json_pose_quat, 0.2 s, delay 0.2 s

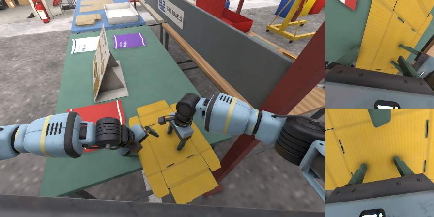R 476 -33 816, -10 18 -98, 88 48 0, 79. L 426 88 853, 30 -40 -87, 51 -70 50, 110. Base. Camera 141 3 1395, 67 3 -75, 5 -100 0
{"right": {"position": [0.476, -0.033, 0.816], "rotation": [0.088, -0.506, -0.856, -0.053], "gripper": 0.079}, "left": {"position": [0.426, 0.088, 0.853], "rotation": [0.245, 0.919, 0.299, 0.082], "gripper": 0.110}, "base": [0.000, 0.000, 0.000]}

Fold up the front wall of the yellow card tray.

{"right": {"position": [0.477, -0.033, 0.815], "gripper": 0.080}, "left": {"position": [0.408, 0.090, 0.853], "rotation": [0.255, 0.921, 0.283, 0.080], "gripper": 0.106}, "base": [0.000, 0.000, 0.001]}
